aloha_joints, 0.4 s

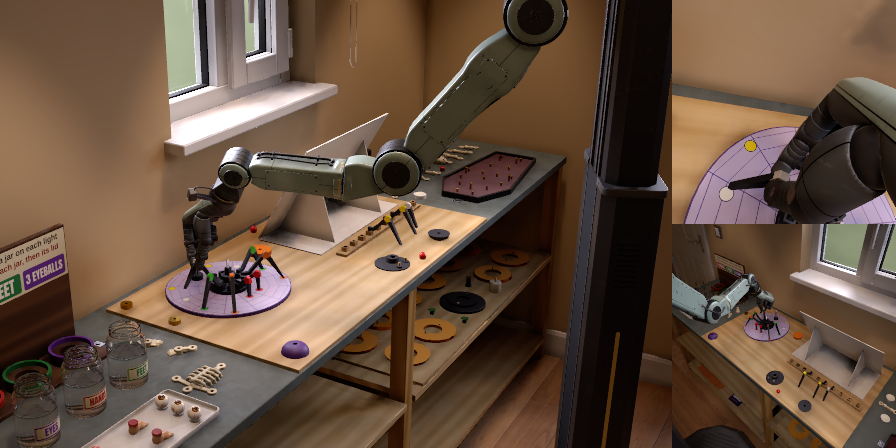R joints 4 32 61 -17 -66 53, 774 -76 96, 6 21 -98, 64 -76 -12, 0, tips 20 44 148, 22 67 150, 8 54 76, -13 52 67. Torso joints 723. Base. Camera 281 1857 979, 9 -92 -37, -100 -10 1
[0.071, 0.557, 1.062, -0.288, -1.151, 0.922, 0.00, 0.020, 0.044, 0.148, 0.022, 0.067, 0.150, 0.008, 0.054, 0.076, -0.013, 0.052, 0.067, 0.723, 0.000, 0.000, 0.000]

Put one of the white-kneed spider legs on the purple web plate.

[-0.017, 0.557, 1.001, -0.516, -1.123, 1.025, 0.00, 0.022, 0.052, 0.146, 0.023, 0.059, 0.147, 0.008, 0.053, 0.077, -0.013, 0.052, 0.067, 0.723, 0.000, 0.000, 0.000]
